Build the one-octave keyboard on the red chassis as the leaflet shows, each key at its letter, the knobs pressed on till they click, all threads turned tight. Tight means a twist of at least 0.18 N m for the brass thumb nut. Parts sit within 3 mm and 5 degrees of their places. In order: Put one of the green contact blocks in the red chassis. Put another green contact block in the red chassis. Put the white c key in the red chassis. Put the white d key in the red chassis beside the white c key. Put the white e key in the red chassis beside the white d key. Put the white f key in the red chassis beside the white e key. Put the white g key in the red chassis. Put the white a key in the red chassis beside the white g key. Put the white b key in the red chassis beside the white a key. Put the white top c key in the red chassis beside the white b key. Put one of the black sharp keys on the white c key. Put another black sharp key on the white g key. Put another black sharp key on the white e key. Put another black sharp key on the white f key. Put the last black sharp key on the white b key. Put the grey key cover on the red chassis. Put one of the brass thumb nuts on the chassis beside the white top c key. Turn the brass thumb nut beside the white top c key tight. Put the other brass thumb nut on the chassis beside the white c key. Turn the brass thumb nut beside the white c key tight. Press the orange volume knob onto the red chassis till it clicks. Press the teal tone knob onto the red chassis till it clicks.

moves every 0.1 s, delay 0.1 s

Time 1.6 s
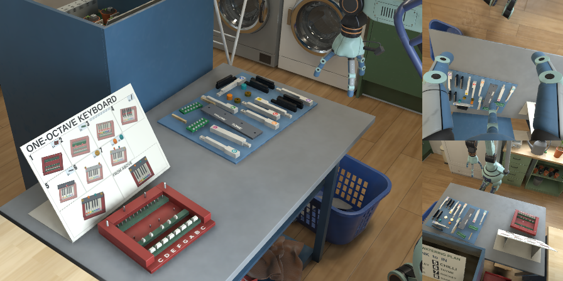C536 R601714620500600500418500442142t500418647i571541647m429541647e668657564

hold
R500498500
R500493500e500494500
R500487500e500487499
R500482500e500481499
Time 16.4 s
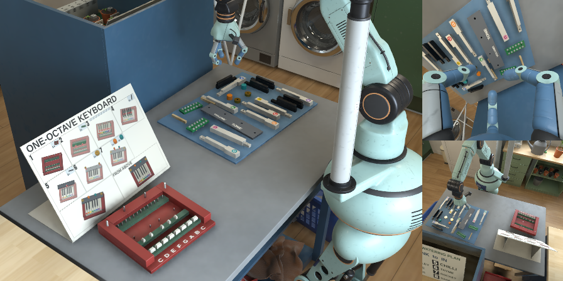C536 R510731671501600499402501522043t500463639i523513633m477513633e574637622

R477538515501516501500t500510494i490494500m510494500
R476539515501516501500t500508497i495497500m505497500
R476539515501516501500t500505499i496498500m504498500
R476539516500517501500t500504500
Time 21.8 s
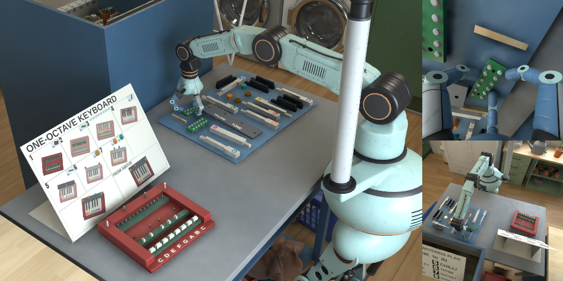C536 R482787684500600499439501579045t500470633i526515633m474515633e548694637

Rt500497501i495498500m505497500
Ri495497500
Rt500498500m505497500
Ri496497500m505497500
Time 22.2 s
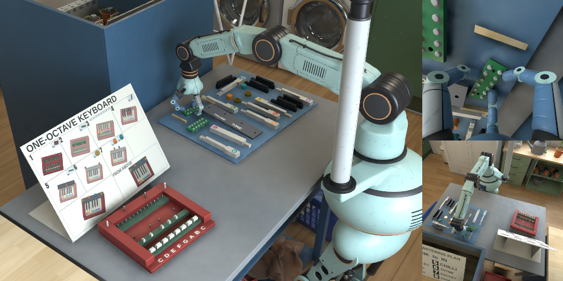C536 R482787684500600499439501579039t500468633i521513633m478513633e548694637

Ri495497500m505497500
Rm505497500
Ri495497500m505497500
Rt500503499i498498498m502498498
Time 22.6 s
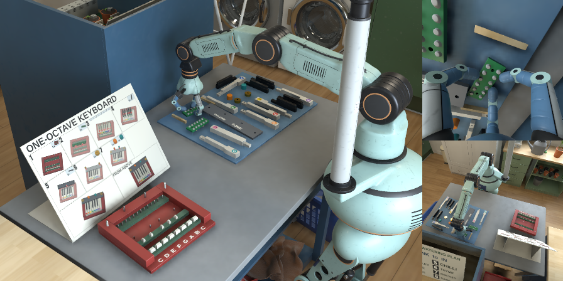C536 R482787684500600499439501579033t500467633i517511633m483511634e548694637

Rt500505498i497497496m503497496
Ri498497497
R500497500
R500493500m501496499
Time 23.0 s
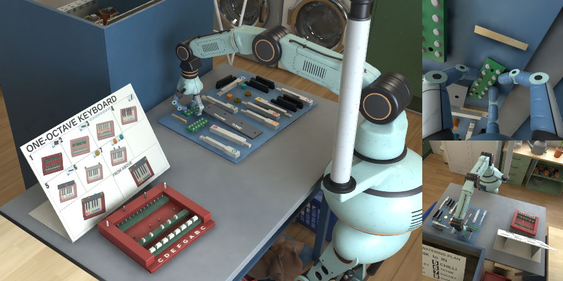C536 R482787684500600499439501579030t500467633i515511632m485510632e549693637

R500487500t500505499
R500482500t500505498i497497498m503496498
R500484500t500506497i497496498m504496497
R500490500t500507496i496496497m505496496
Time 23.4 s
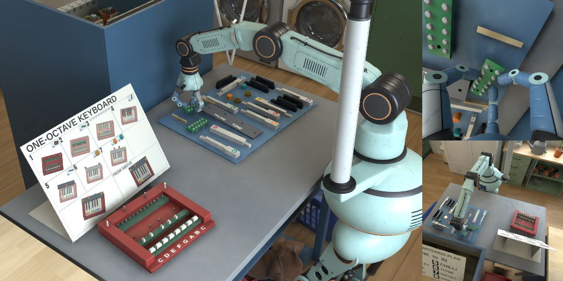C536 R482781684500600499439501579029t500467634i514510631m486510632e549689636

R500495500
hold
hold
R501497496
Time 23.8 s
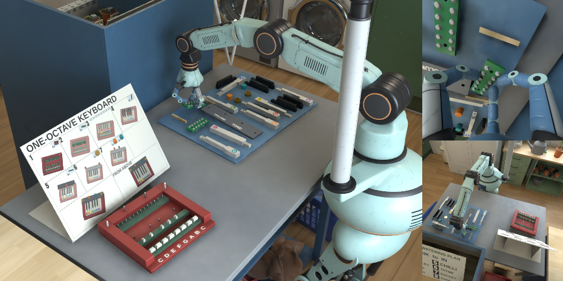C536 R482779684500600499439501579025t500468633i512511630m490508629e549688636

R502493490500500499500
R505485476501499499500
R508480462501499498500i498494498m500497500
R509480450501498498500
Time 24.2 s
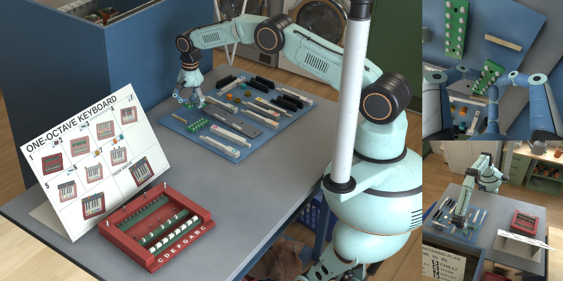C536 R484774677501600500439500579025t500468633i512511630m490508629e550674631

R509485442501498497500
R507491438501498497500
R505497438501499497500
R504500439501499496500
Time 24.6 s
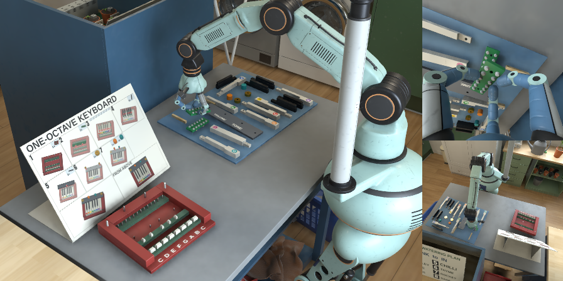C536 R487769652504600503436501577025t500468633i512510630m489508629e551658617

R502500439500498496500
R500500438500498497500
R498500438501498497500
R496500439501498497500
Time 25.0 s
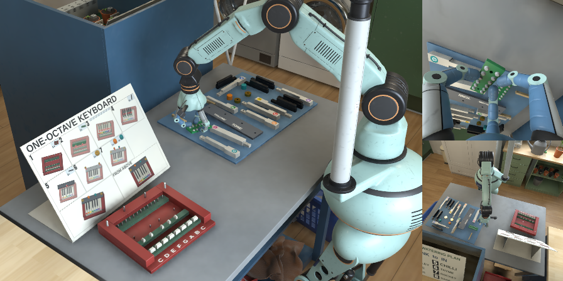C536 R488769625509600505435502576025t500468633i512510630m489508629e549653604

R493500439500498497500
R492500440500498497500
R490500440501499497500
R488500440501499497500
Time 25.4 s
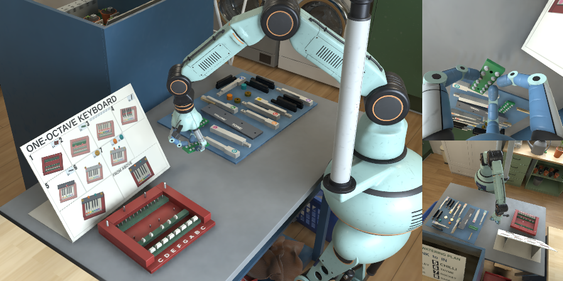C536 R485769599513599507432504574025t500468633i511510630m489508629e545654590

R486500439500498497500
R484500440500498498500
R482500441501498498500
R481500442501498497500
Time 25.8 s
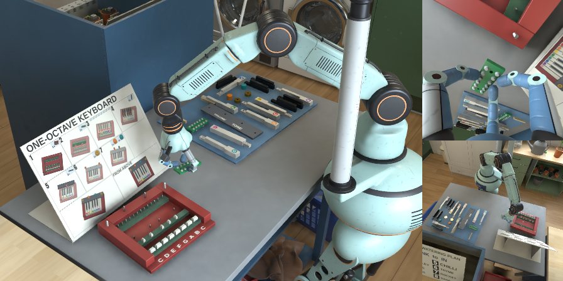C536 R479769573517598509431505572025t500468633i511510630m489508629e540661575

R480501443500498497500
R479504446500499498500
R480508453501499498500
R485514466
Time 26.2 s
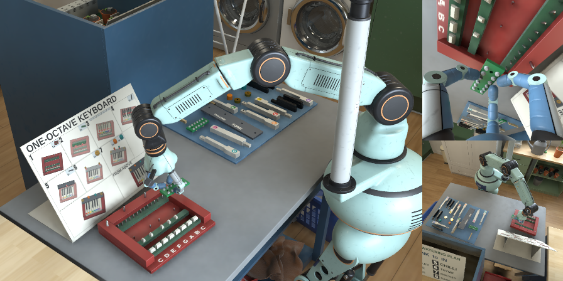C536 R470770549521597511429507570025t500468633i511510630m489508629e535680562

R490520480500499499500
R495517492
R498510498
R500504500
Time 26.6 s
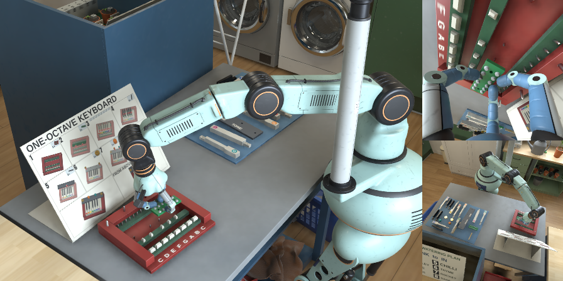C536 R466777541522597512429508570025t500468633i511510630m489508630e533692558

hold
R500500500
hold
hold
R500501500501499499500
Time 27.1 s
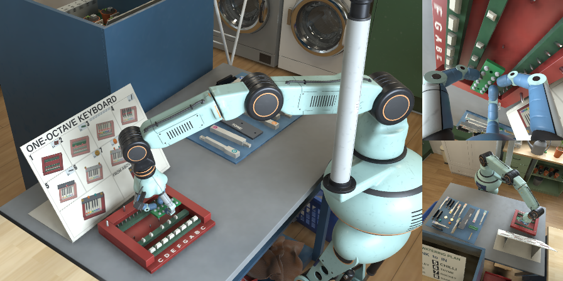C536 R466777541522597511429508570025t500468633i511510630m489508630e533692558

R500503499502498498500
R500504499
R500503500
R500505500
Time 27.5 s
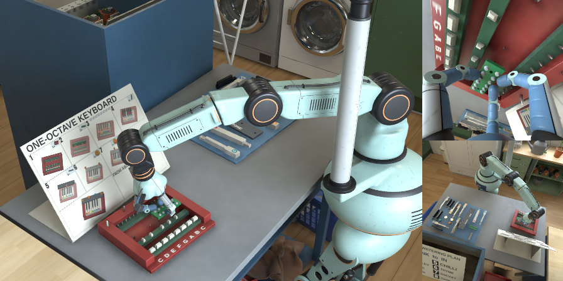C536 R466778541524596513428508568025t500468633i511510630m489508630e533696557

R500508500
R500509500
R500508500
R500506500
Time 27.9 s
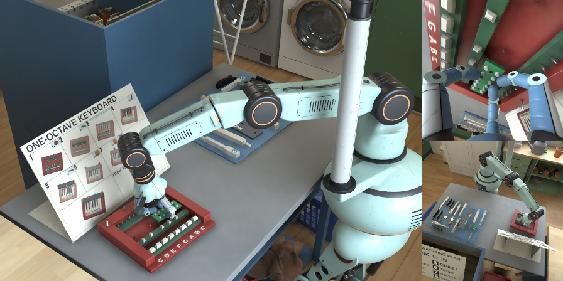C536 R467782541523596513428508568025t500468633i511510630m489508630e532698557

hold
R500502500
R500501500
hold
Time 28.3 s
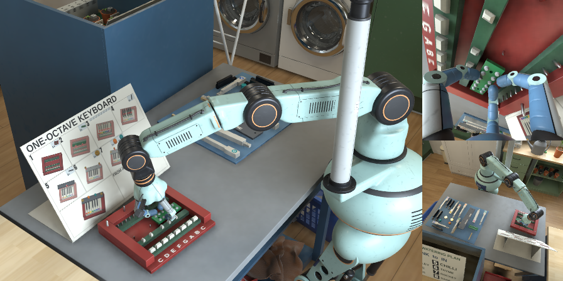C536 R467783541523596513428508568025t500467633i511510630m489507629e532699557

hold
Rt500504498i499498499m501499499
Rt500501500i500500501m501500500
Rt500498503i502501500m498501500
Rt500495506i504502500m496502500
Rt500492508i512506501m489506501
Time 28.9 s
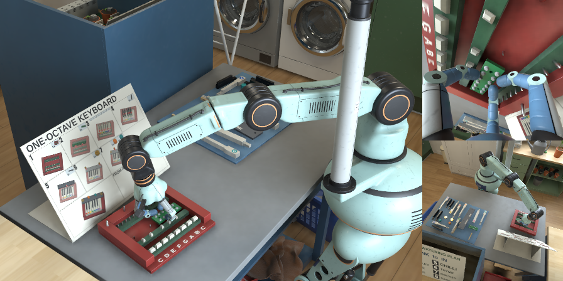C536 R467783541523596513427508568026t500467635i512510630m489508629e532699557

Rt500492506i517508502m486507502
Rt500494503i518508502m488506502
Rt500496500i516507502m493503502
R501502500t500497499i513506503
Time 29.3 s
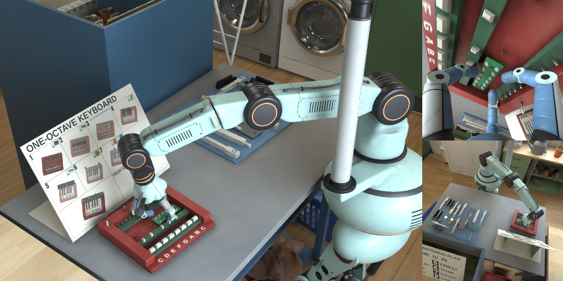C536 R466782541523596513427508568047t500463639i525515630m475515631e532698557

R501499500t500496499i511505503m498501501
R500493500t500498500i508503503
R500483500t500502499i504501502
R502477503500497499500t500507496i496498500
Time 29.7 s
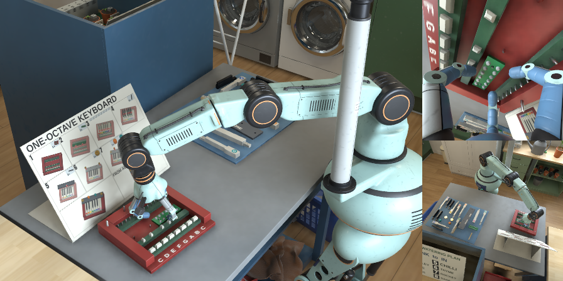C536 R466780541523596513428508568059t500460638i536520633m473516632e533696557

R505476509498493499500t500507496i492497499m499500500
R508481518496486499500i492497499
R512489528494478498500
R514496535493472498500t500502499
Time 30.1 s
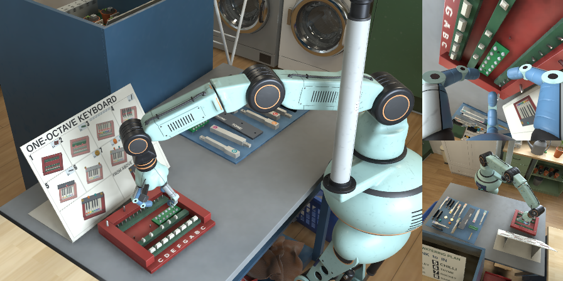C536 R469771547522597513418511556049t500467634i529517633m472516632e535679562

R515499539492468498500t500501499
R515500541491467498500t500499500
R514500541492467498500t500499500
R513499541493467499500
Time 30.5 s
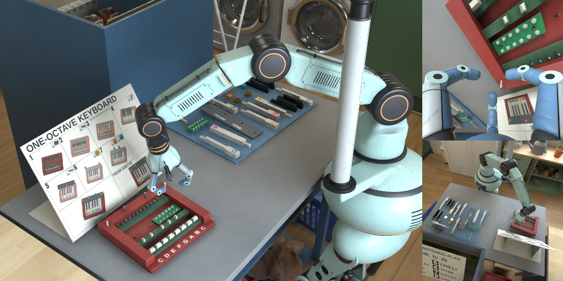C536 R475771564519598510402518511048t500468634i528516633m472516632e539665573

R513499541493466499500t500501499
R512500541493466499500
R511500542493466499500
R510500541494467499500
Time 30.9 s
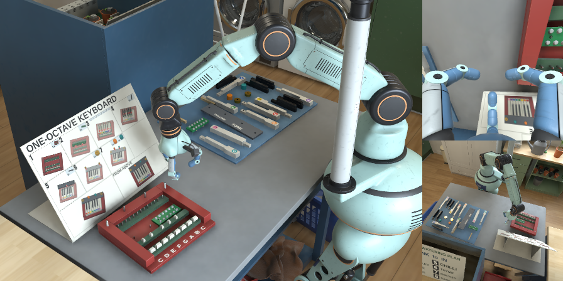C536 R480771581515599508410517460048t500468633i528516633m472516632e543657583

R510500542494466499500
R509500542495466500500
R508500542495466500500
R508499542495466500500
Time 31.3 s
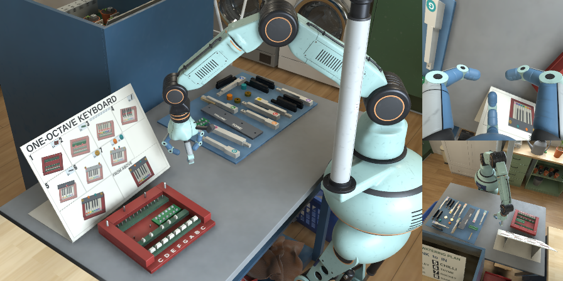C536 R484771599512599506441511420048t500468633i528516633m472516632e546653593

R507500543496466500500
R506500543496466501500
R505500543496466501500
R504500543497466501500
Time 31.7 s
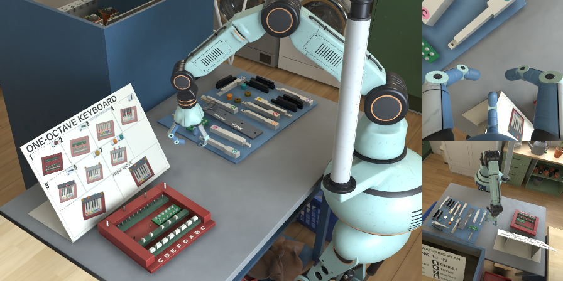C536 R487770618508600503488504401048t500468633i528516633m472516632e549653604

R504500542497466502500
R503500542497466502500
R502500543498465502500
R502504542498467502500
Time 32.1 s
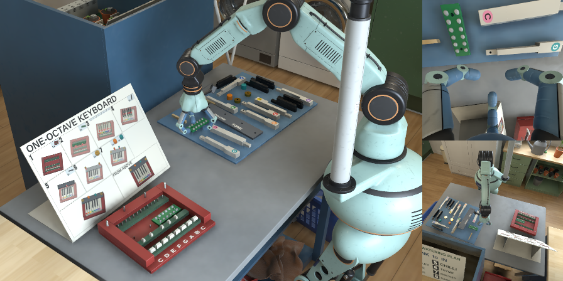C536 R489770636504600501538500407048t500468633i528516633m472516632e551654613

R501511539498469502500
R500518531499475502500
R500524521500483502500
R500523511500491501500
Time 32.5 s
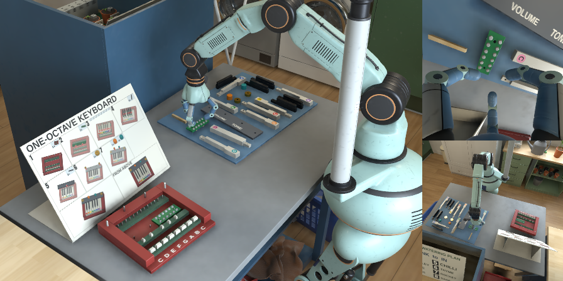C536 R489776652501600500572499430048t500468633i528516633m472516632e551662621

R500516504
R500507501501499500500
hold
R500501500
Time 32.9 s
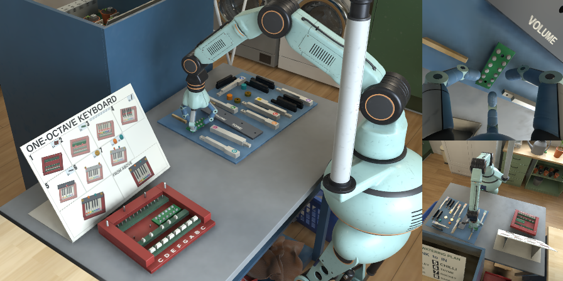C536 R489782653501600500576499434048t500468633i528516633m472516632e550665623

hold
hold
R501502499499500501500
R501504499
R500504500
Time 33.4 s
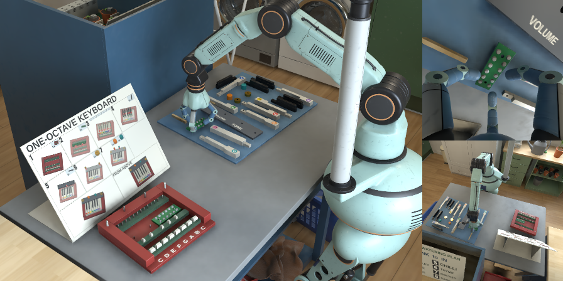C536 R489783653500600499576500434048t500468633i528516633m472516632e550665623

R500504500
R500505500
R500504500
R500502500
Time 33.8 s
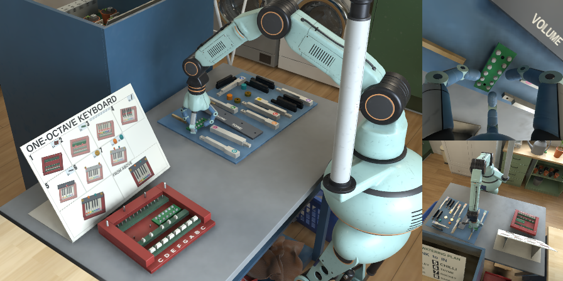C536 R489785653500600499576500434048t500468633i528516633m472516632e549666623

hold
Rt500504500i496497500m504498500
hold
Ri496497500m504498500
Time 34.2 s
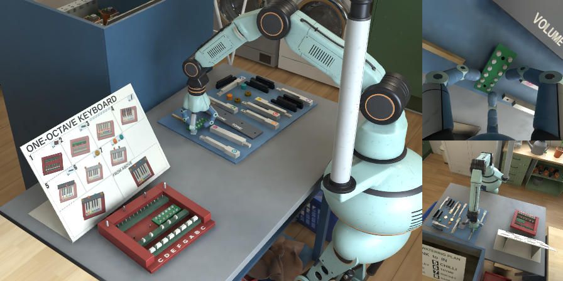C536 R489785653500600499575500434045t500470633i526515633m474515633e549666623

Rt500497500i496497500m504497500
Ri495497500m504497500
Rm504497500
Ri495497500m504497500
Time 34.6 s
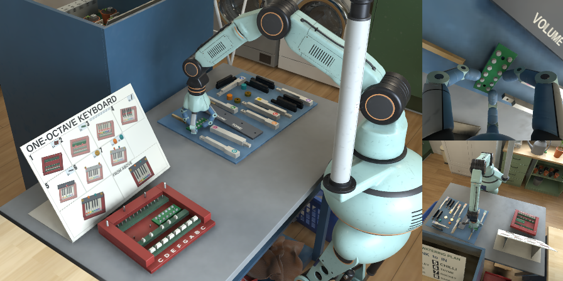C536 R489785653500600499575500434040t500468633i522513633m478513633e549666623

Ri495497500m504497500
Ri495497500m505497500
Ri495497500m505497500
Ri495496499m505497499
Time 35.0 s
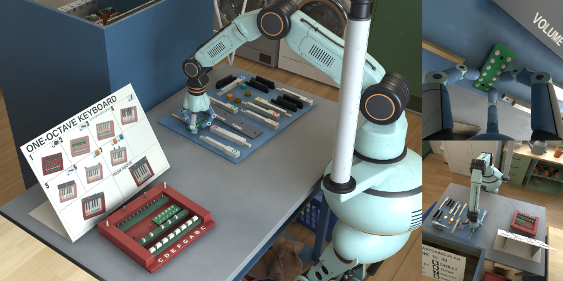C536 R489785653500600499575500434034t500466633i517511634m482511633e549666623

Ri495496499m501499499
Ri495496499
Ri495496499
Ri495495499
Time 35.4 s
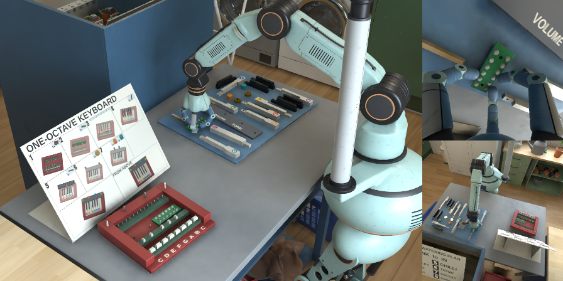C536 R489785653500600499575500434030t500466634i513509634m484510632e549666623

Ri495495499
Ri495495498
Ri494494498
Ri494494498
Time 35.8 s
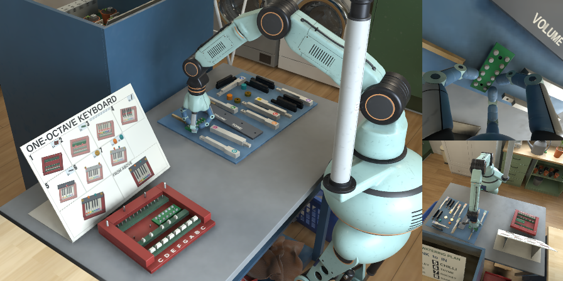C536 R489785653500600499575500434029t500465634i510509635m484509632e549666623

Ri494494498
Rt500504500i498496497m501499500
Rt500506499i496494495m504498498
Rt500507498i495494494m505497497
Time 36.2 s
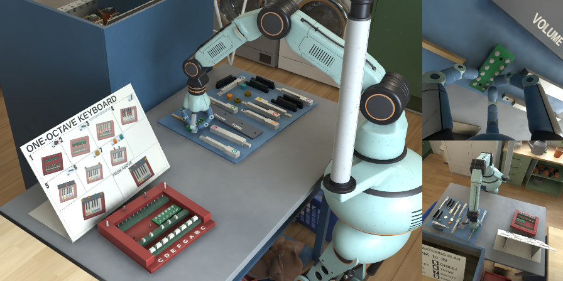C536 R489785653500600499575500434027t500465634i508508634m485509632e549666623

hold
R500500500m502499499
R500496500i498493497m500499500
R500491499
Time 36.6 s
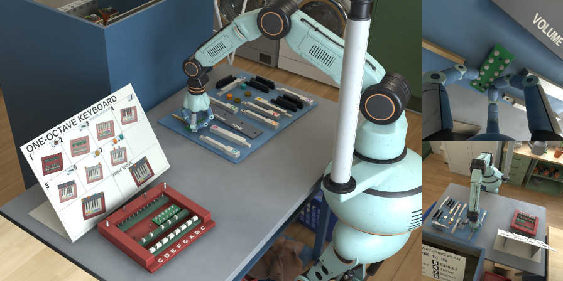C536 R489784653500600499575500434023t500465634i505508632m488507630e549665623

R500484499t500507497m501499499
R500483500t500508497i498494497m501498499
R500487501i497493496m502498498
R500493500
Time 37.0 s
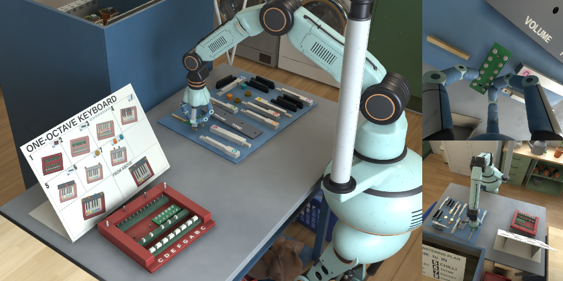C536 R489778653500600499576500434022t500465635i505507632m489507630e551662622

R500497500
hold
Rt500509496i497493497m500498500
hold
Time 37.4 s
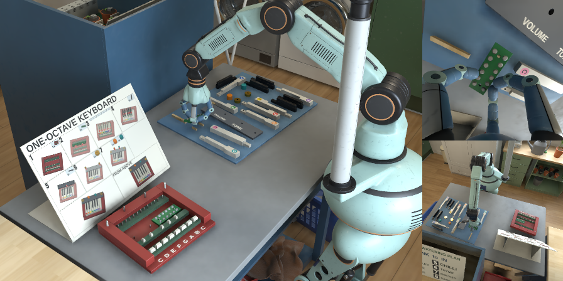C536 R489777653500600499575500434021t500465635i504507632m489507629e551661622

R500498498500501500500
R500495495500503500500
R499490487499509500500
R498485474499518500500
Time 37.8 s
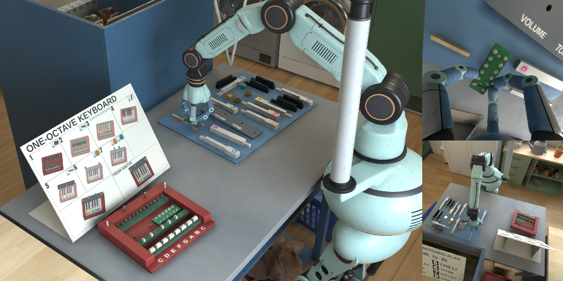C536 R489775651500600499571499430021t500465635i504507632m489507630e552659621

R496484462498526499500
R495488455498530498500
R493493452497533498500i499493497m500497500
R492498452497534498500
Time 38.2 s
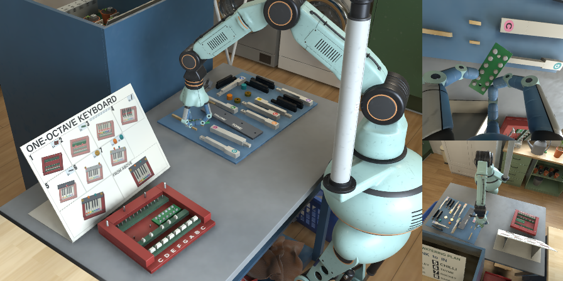C536 R487770632501600496535496406021t500465635i504507632m489507630e552653612

R492500451497535498500
R491500450498535497500
R491500451498535497500
R490500451497535497500
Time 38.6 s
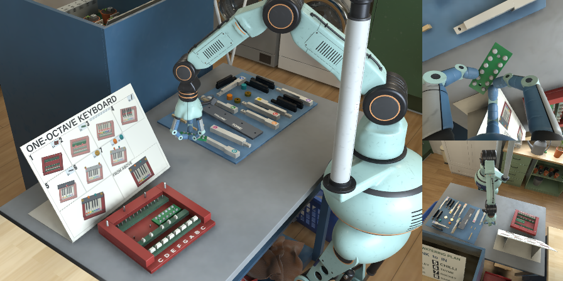C536 R483769611502600493484493402021t500465635i504507632m489507630e549652602

R489500452497535496500
R488500452498535496500t500510495m499496500
R487500453498534496500
R486500452498534496500
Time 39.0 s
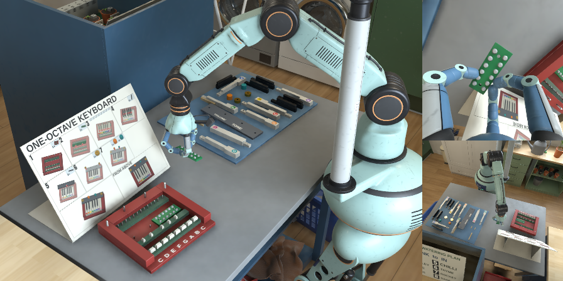C536 R478769590503599489436493423021t500465635i504507632m489507630e546654592

R486500452498534495500
R485500452498535495500i500493498
R484500454498535495500
R483500454498534495500
